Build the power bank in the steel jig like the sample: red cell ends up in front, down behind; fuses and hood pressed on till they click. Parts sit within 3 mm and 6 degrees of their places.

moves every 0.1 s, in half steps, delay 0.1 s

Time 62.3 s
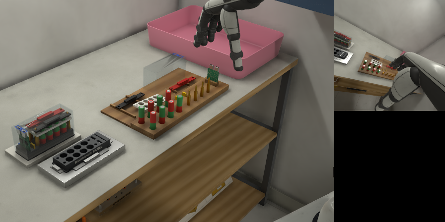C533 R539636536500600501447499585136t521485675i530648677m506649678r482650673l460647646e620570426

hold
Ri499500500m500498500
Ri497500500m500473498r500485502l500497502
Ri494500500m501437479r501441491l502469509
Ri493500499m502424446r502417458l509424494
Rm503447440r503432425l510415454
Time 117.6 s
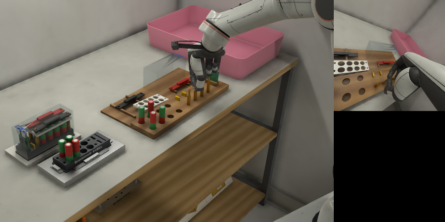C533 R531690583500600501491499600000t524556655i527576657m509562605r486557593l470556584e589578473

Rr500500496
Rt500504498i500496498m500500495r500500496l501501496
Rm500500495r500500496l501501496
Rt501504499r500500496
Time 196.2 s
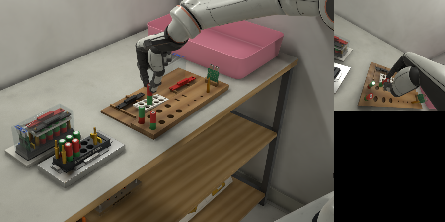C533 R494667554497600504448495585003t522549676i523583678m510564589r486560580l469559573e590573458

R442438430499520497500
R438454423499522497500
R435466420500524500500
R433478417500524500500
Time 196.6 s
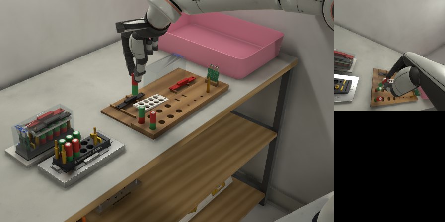C533 R481655539498600505462495592003t522549676i523583678m510564589r486560580l469559572e585574454

R431488416498524499500
R430498418498524499500
R431508416498524499500
R434522417498522499500
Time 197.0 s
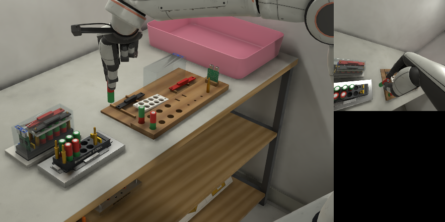C533 R466653522498600505480495598003t522549676i523583678m510564589r486560580l469559572e573578452

R439542426498520499500
R452564441498516499500
R469576462498512499500
R486576483
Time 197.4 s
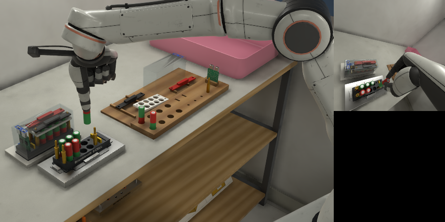C533 R453664507500600504494496600003t522549676i523583678m510564589r486560580l469559572e559586450

R500562496t502513497r499501499
R504540500
R504520500
R503506499
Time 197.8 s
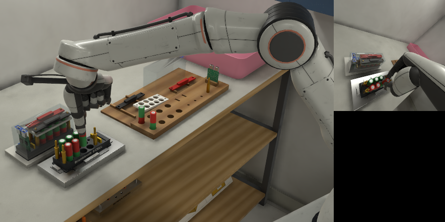C533 R452676506500600504496496600003t522549677i523583678m510564589r485561579l469559572e557587450

hold
hold
hold
R503500499502500501500
R501504498
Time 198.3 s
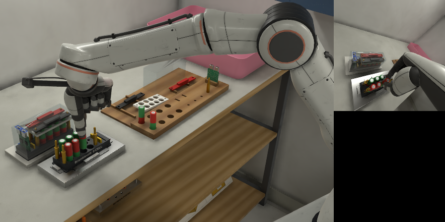C533 R452676506500600504495496600003t522549677i523583678m510564589r485561579l469559572e557587450

R499508497502500501500
R500510500
R503510499
R503506499
